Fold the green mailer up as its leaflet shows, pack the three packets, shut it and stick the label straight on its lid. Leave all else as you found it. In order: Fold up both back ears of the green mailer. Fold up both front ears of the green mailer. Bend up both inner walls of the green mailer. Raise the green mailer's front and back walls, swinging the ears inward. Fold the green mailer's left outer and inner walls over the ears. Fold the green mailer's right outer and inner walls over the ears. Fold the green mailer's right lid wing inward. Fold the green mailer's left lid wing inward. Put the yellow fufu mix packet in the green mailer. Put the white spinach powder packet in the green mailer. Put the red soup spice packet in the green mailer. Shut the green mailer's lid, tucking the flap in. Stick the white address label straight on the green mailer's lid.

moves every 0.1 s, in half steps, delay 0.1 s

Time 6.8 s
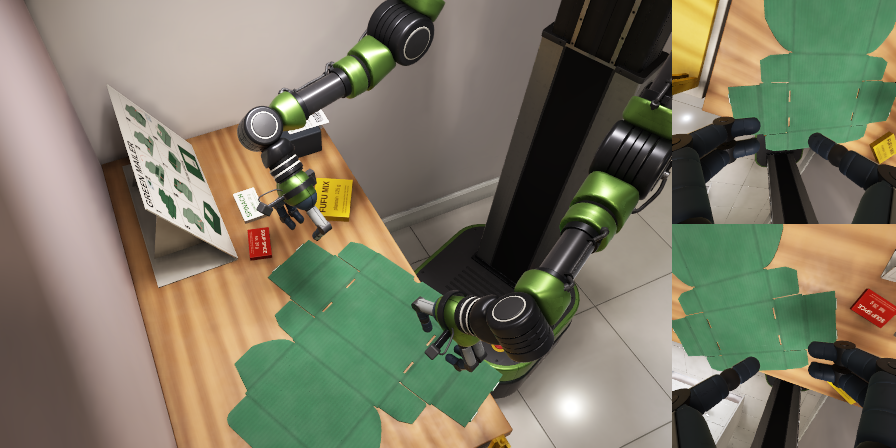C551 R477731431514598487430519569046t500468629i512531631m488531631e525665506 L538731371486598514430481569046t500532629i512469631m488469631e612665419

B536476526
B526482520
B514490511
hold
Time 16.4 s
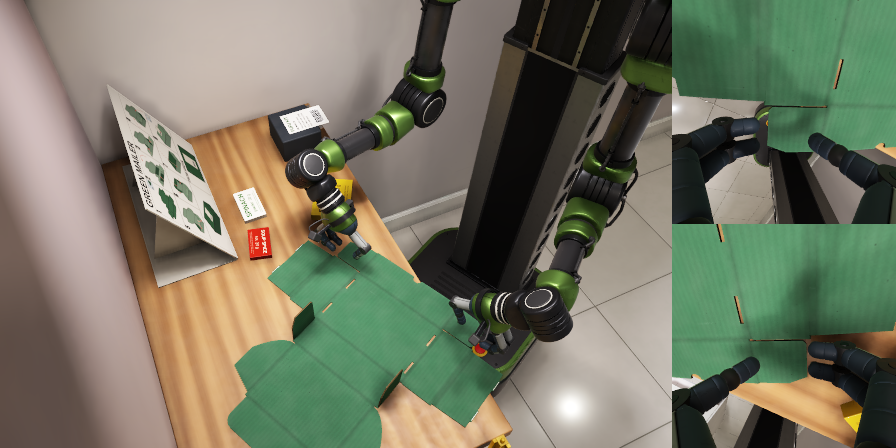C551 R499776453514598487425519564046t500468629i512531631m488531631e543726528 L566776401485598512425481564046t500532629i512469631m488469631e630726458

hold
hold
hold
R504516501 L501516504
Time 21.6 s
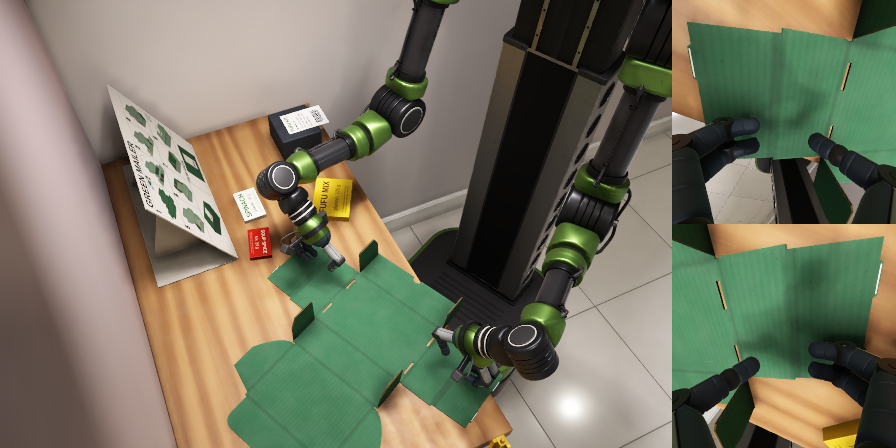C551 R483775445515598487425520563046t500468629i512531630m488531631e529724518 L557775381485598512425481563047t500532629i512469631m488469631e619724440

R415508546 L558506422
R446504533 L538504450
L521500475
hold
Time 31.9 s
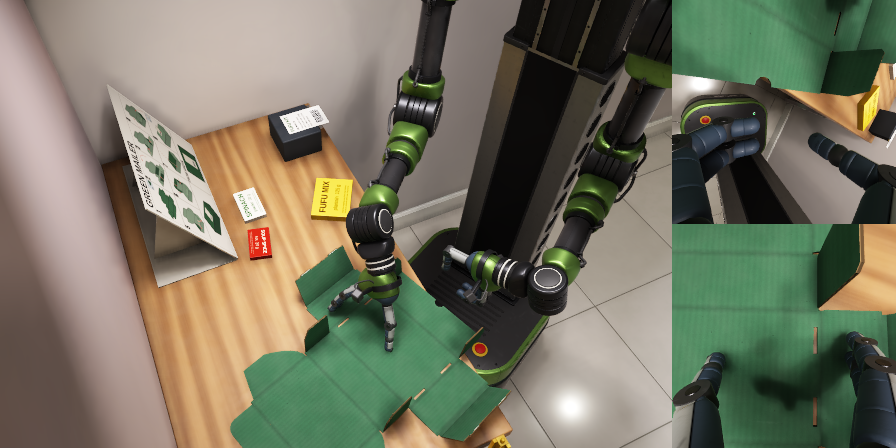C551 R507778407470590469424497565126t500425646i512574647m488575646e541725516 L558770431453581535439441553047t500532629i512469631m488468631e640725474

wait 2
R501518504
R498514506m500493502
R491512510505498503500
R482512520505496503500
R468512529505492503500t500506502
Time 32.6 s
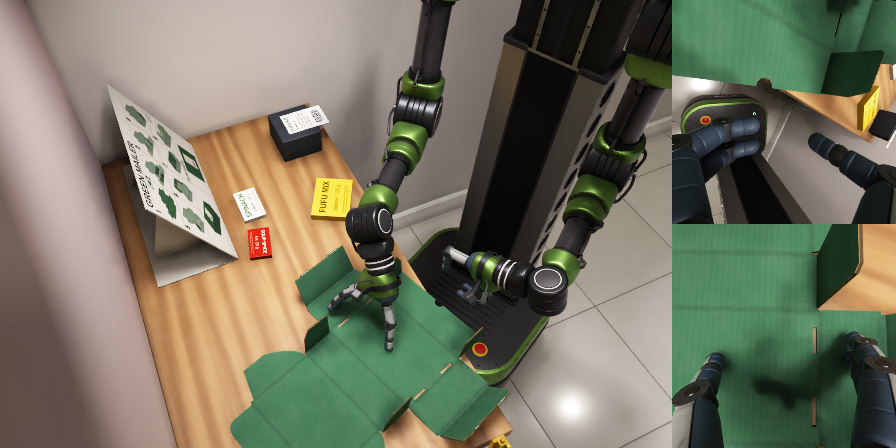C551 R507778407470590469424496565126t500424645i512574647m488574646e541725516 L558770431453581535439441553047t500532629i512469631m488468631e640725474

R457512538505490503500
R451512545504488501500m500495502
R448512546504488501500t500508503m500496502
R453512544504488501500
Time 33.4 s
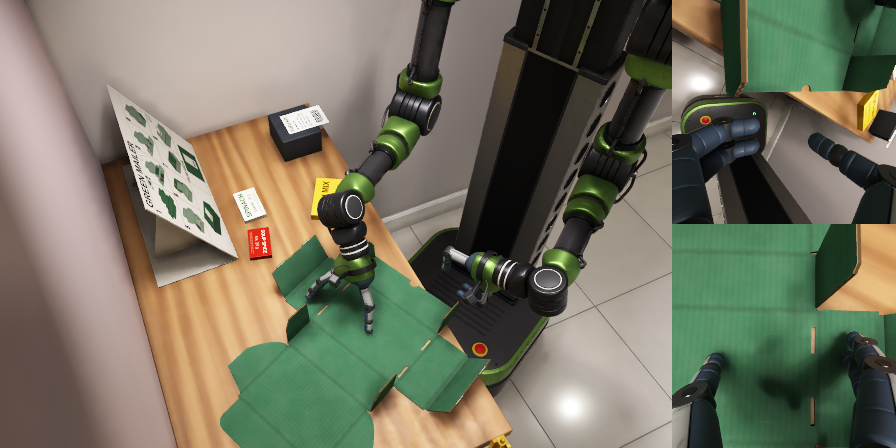C551 R495778416473590467418496557126t500425645i512574647m488573647e540725519 L558770430453581535439441553047t500532629i512469631m488468631e640725474

R502466501
R527468470t500500501m500502499
R551480441501502502500t500495498m500503498
R563500428500512500500t500494498m500503498
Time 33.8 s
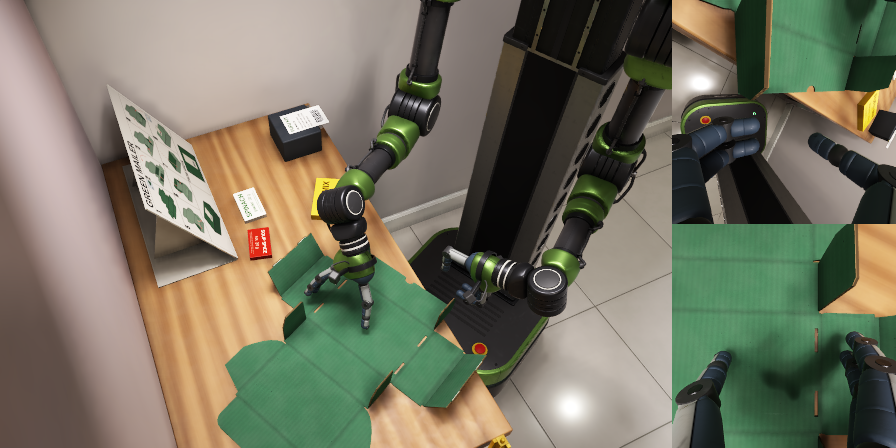C551 R496774415472590468417494556125t500430648i512574647m488571648e540725519 L557770431453581535438441553047t500532629i512469631m488468631e640725474

R559516433500522500500m500502499
R543528455500522500500
R525532478
R510532492
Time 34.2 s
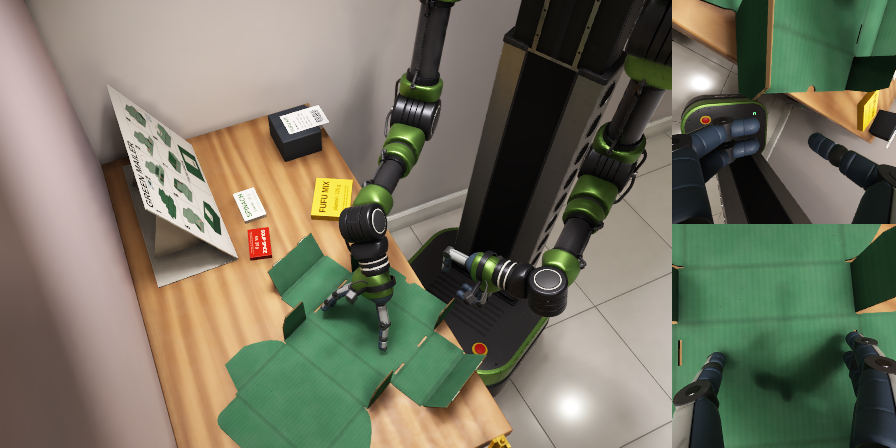C551 R504776405469591472423493564126t500425646i512574647m488574647e540724513 L557770430453581535438441553047t500532629i512469631m488468631e640725474

R504530499
R501526502500500500500
R501524504
Rt500503501
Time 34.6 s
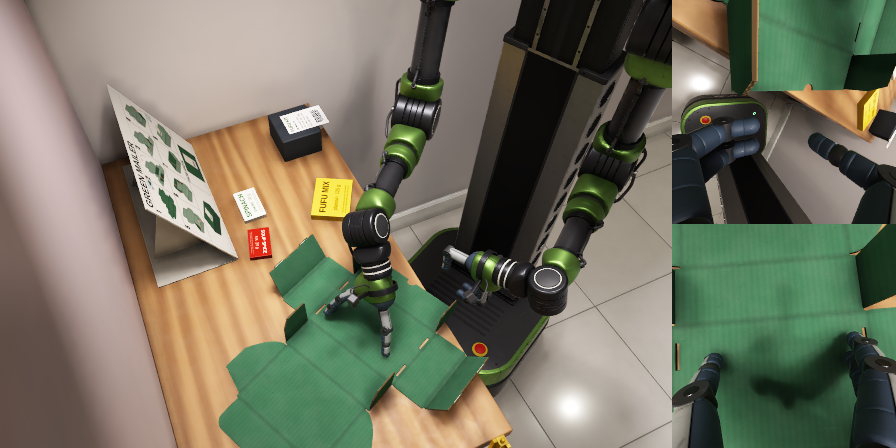C551 R505778404469590470424496565126t500422645i512574647m488574647e540724513 L558770431453581535439441553047t500532629i512469631m488468631e640725474

Rt500504501
hold
Rt500504502
L495500497
Rt500504502 L481506478
Rt500505502m500498501 L467508462
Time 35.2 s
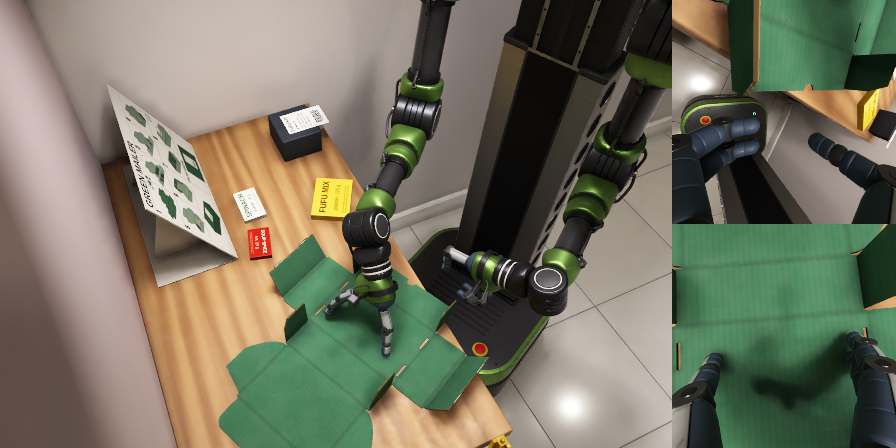C551 R505778404469590469424496565126t500423645i512574647m488575646e540724513 L558770431453581535439441553047t500532629i512469631m488468631e640725474

L464500457
L470484465
Rt500505503m500497501 L476468473
Rt500506503 L476456473
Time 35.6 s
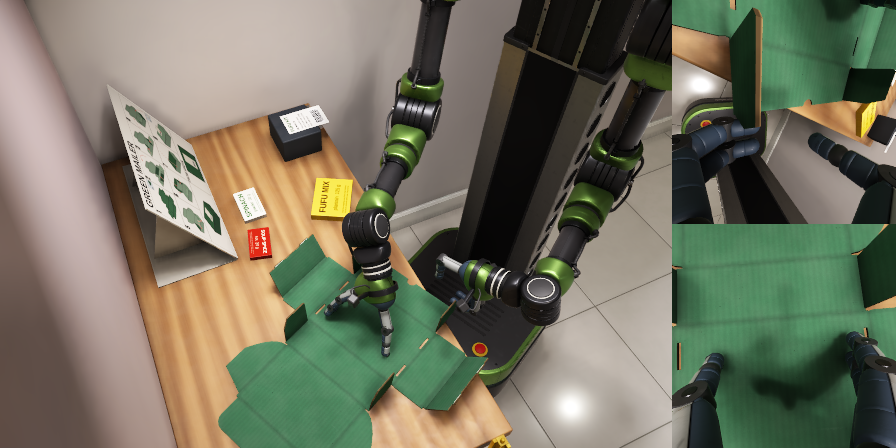C551 R505778404469590469424496565126t500424645i512574647m488576646e540724513 L553771426453581536438441552047t500532629i512469631m488468631e636726468

L473450468498500499500
Rm500496502 L467450462497500497500
L457452451495502495500i500501500
Rt500507503m500495502 L449460443491502494500
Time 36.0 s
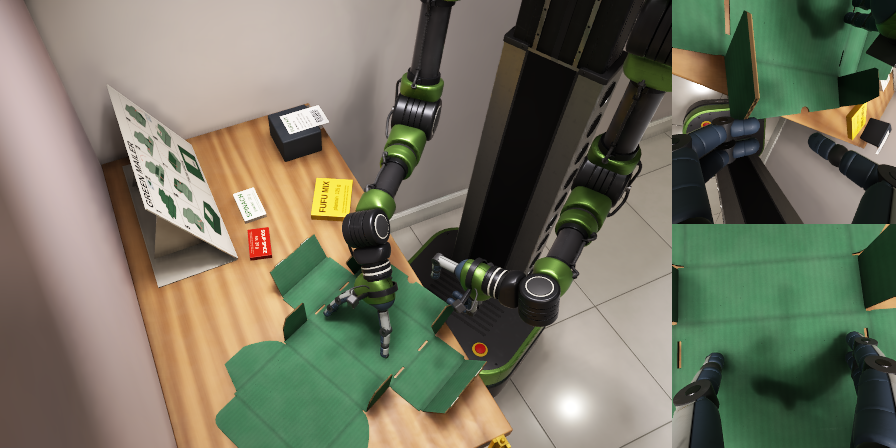C551 R505778404469590469425497566126t500424645i512574647m488576646e540724513 L550764421454581535438442552047t500532629i512469631m488468631e634726464

L439472432487500493500
Rm500494502 L433488426486500490500
L429504425484498492500
Rt500508502 L435514431482496491500i500498501
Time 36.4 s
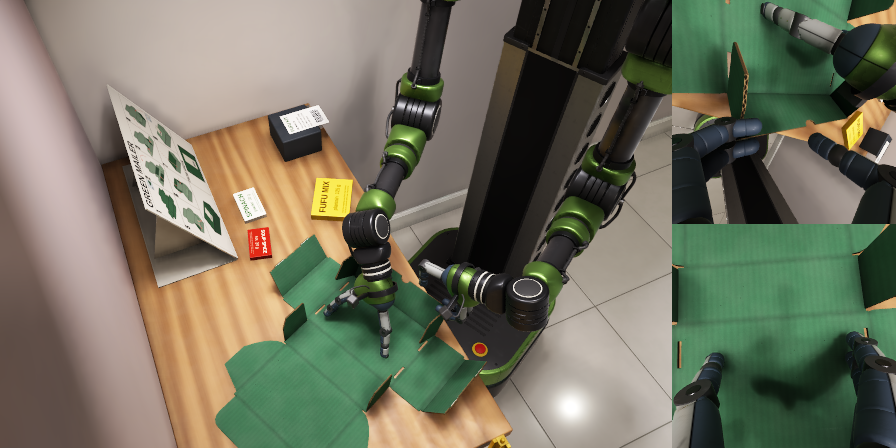C551 R505778404469590469425497566126t500424645i512574647m488576646e540724513 L542759412457585531435447555046t500532629i512471630m488468631e627726455

L469506469i500497501
Rm500493503 L507488506490498497500t500496500i500503501m500503500
Rt500509503 L533468517497498503500t500488500i500511500m500510500
Rt500509504m500492503 L545458504500498508500t500488500i500511500m500512500
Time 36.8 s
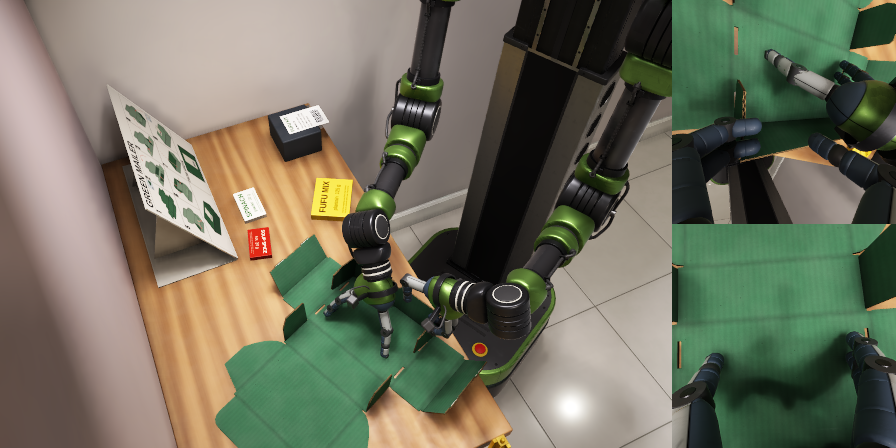C551 R505778404469590469425497566126t500424644i512574647m488576646e540724513 L535760405460589524432454557044t500532629i512471630m488470631e622725449

L550468461501498511500t500497500i500500501m500502500
Rm500491503 L551484425503498511500t500495498i500504499m500504499
L554500396t500488493i500510496m500510496
Rt500510504m500491503 L555508384502498507500t500497500i500503500m500503500
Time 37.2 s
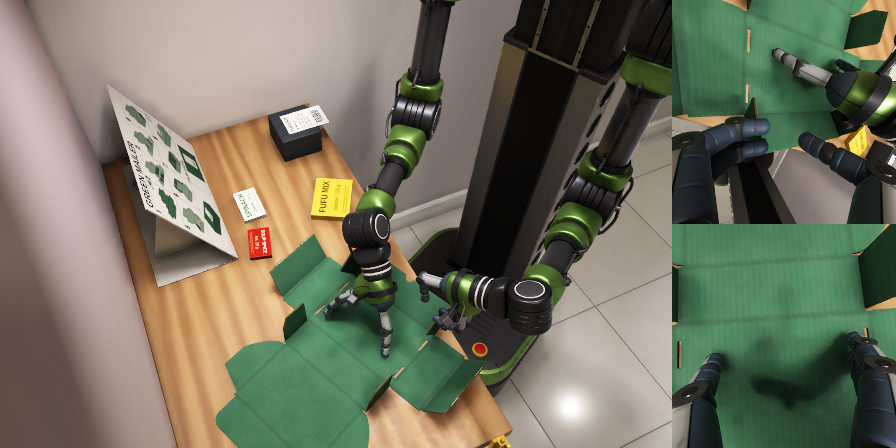C551 R505778404469590469425496566126t500424645i512574647m488576646e540724513 L542755402456587523434451557027t500522629i512479630m488478631e625726451

L556514380502498507500t500498500i500502500m500502500
Rm500490503 L556516380t500493497i500506498m500506498
Rt500510504m500490504 L556518380500498506500t500499500i500501500m500501500
Rt500511504m500489504 L553524386501498504500t500504503i500498502m500499502
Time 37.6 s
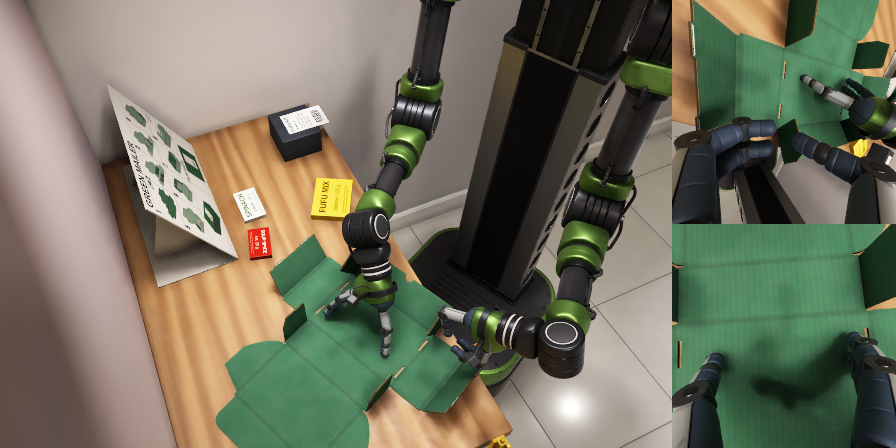C551 R505778404469590469425497566126t500424645i512574647m488576646e540724513 L550756384452584524435447555013t500514626i512485629m488484629e622724440

L543536406t500506504
L533544430499500502500m500498501
Rt500511504m500488504 L521538460
Li500499500
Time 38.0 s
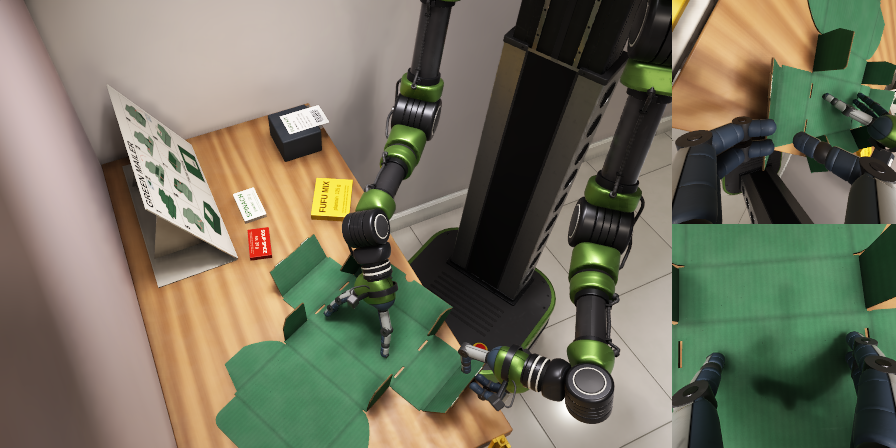C551 R505778404469590469425497566126t500424645i512574647m488576646e540724513 L557761368450583525436445554017t500518629i512484631m488484631e621720427

L504510493
Rt500511505m500487505
hold
hold
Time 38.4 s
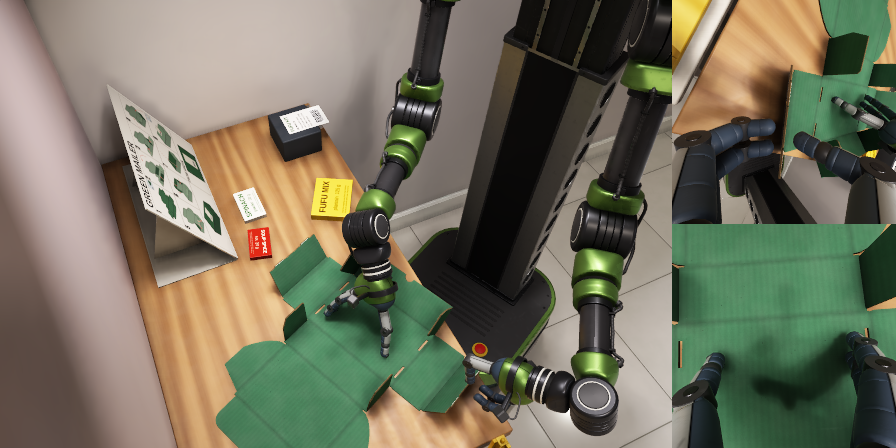C551 R505778404469590469425497566126t500424645i512574647m488575646e540724513 L559764366450583524437445555018t500518629i512483631m488483630e621719425

hold
Rm500487504
hold
Rm500486504 L497500503
Rt500512503
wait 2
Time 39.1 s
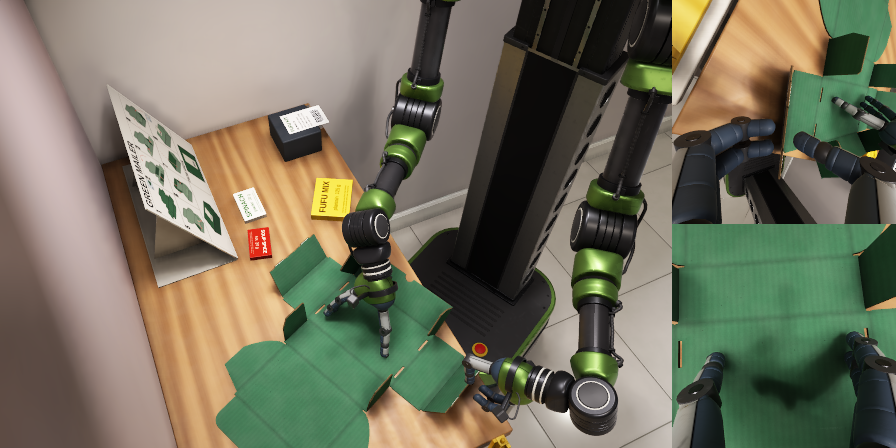C551 R505778404469590469425497566126t500424646i512574647m488575646e540724513 L559764366450583524436446555018t500518629i512483631m488483630e621719425

hold
hold
L487516503500502500500
L474534505500504500500
Rt500512505m500486505 L466546510
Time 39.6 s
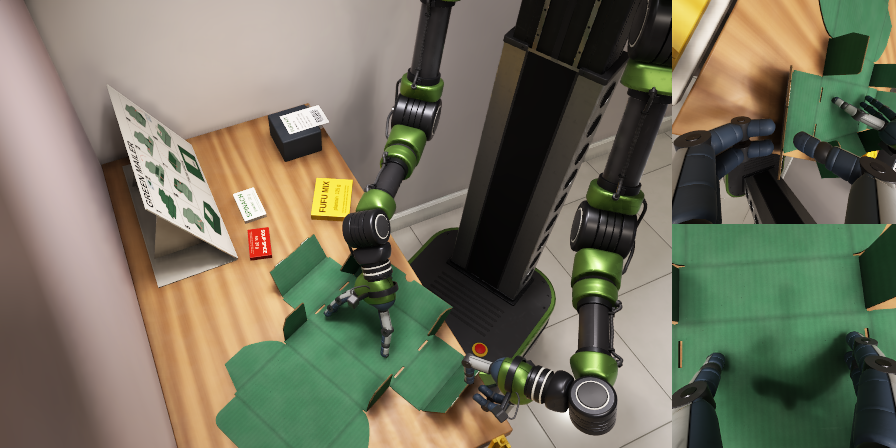C551 R505778404469590469425496565126t500425645i512574647m488574646e540724513 L559764366450583524436446555018t500518629i512483631m488483630e621719425

L469546515
L477532515
L489518510
Rm500486504
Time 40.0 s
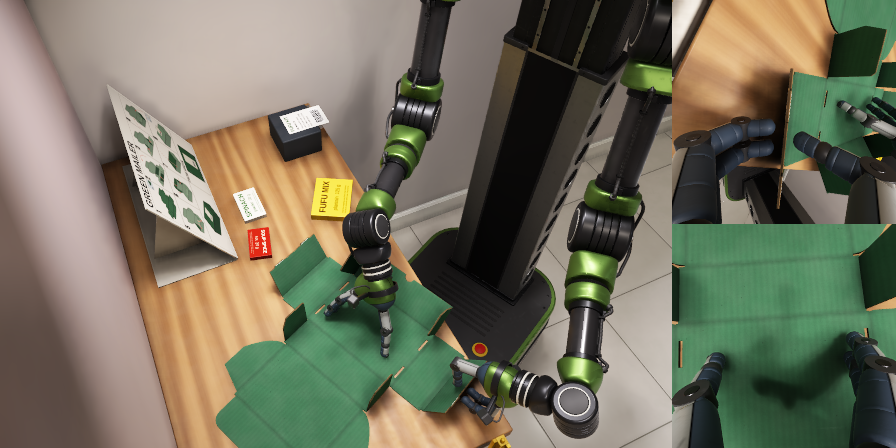C551 R505778404469590469424496565126t500425645i512574647m488574647e540724513 L554771367450583525437445556018t500518629i512483631m488483630e619718424

Lt500496500i500504500m500504500
Li500505500m500505500
Lt500495500i500505500m500505500
Lt500495500i500505500m500505500
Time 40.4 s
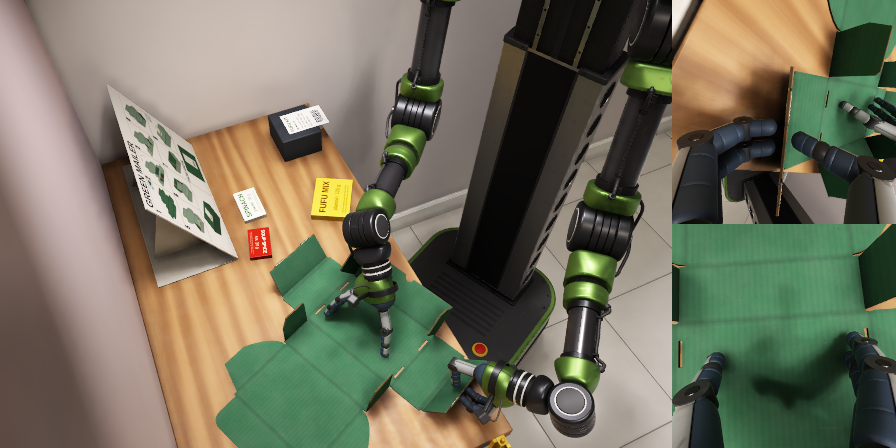C551 R505778404469590469424496565126t500425645i512574647m488574647e540724513 L553772368450583525437446556012t500515629i512486631m488486630e619718424

Lt500495500i500505500m500505500
Lt500495500i500505500m500505500
Lt500495500i500505500m500505500
Lt500500499i500501500m500501500
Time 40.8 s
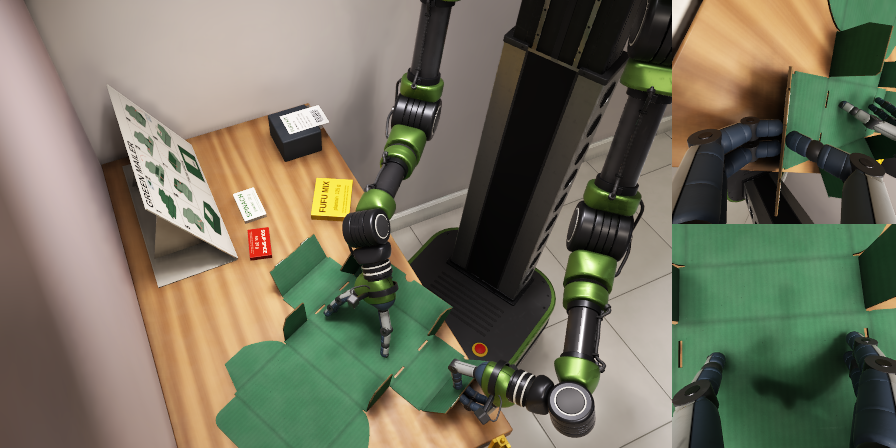C551 R505778404469590469424496565126t500425646i512574647m488574647e540724513 L553772368450583525437446556001t500510629i512491631m488491631e619718424

Lt500498498i500502498m500502498
Lt500494495i500504496m500504496
Rm500487504 L498500501t500492494i500506496m500505496
Lt500493495i500505497
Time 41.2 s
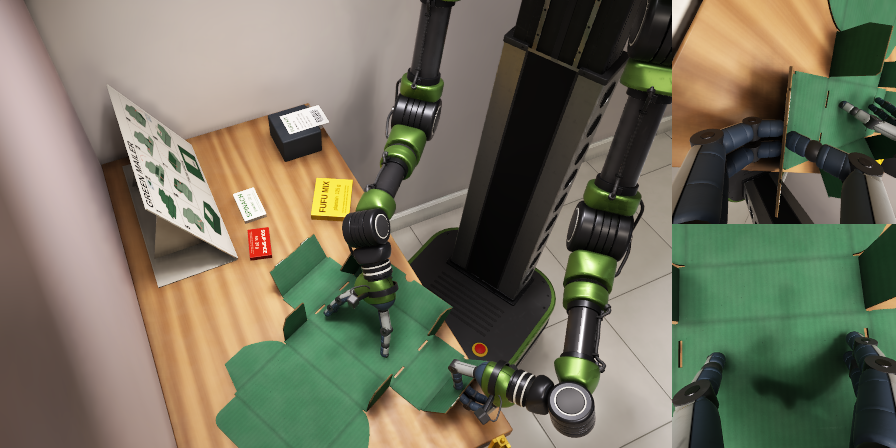C551 R505778404469590469424496565126t500425646i512574647m488574647e540724513 L553772368450583525437446556000t500508628i512492630m488493630e619718424

Lt500493497m500505498
Lt500494497
L497496503499500498500
L484474514487498493500
L465446530475494485500
Rt500512504 L448424546463492482500
